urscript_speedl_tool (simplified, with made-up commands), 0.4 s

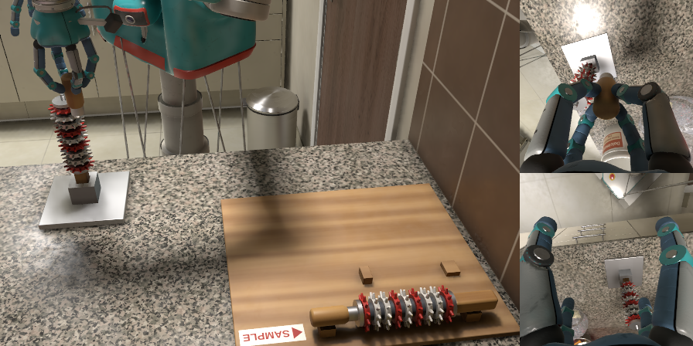R -431 390 1063, 0 100 0, 71 0 -70, 126, tips 0 -73 123, 72 0 123, 0 72 123, -72 0 123. L -305 390 782, -2 100 0, 61 1 -80, 21, tips 0 17 122, 17 0 123, 0 -18 122, -17 0 122. Base. Camera 1568, 0 59 81, 100 0 0

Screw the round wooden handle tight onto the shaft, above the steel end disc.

right: speedl(in_tool([0.000, 0.000, 0.000, 0.00, 0.00, 0.00]), a=5)
right: rq_move(0)
right: set_thumb([0.000, 0.000, 0.000])
right: set_index([0.000, 0.000, 0.000])
right: set_middle([0.000, 0.000, 0.000])
right: set_ring([0.000, 0.000, 0.000])
left: speedl(in_tool([0.008, -0.157, -0.059, 0.00, -0.03, -0.62]), a=5)
left: rq_move(243)
left: set_thumb([0.000, 0.000, 0.000])
left: set_index([0.000, 0.000, 0.000])
left: set_middle([0.000, 0.000, 0.000])
left: set_ring([0.000, 0.000, 0.000])
set_base([0.000, 0.000, 0.000])
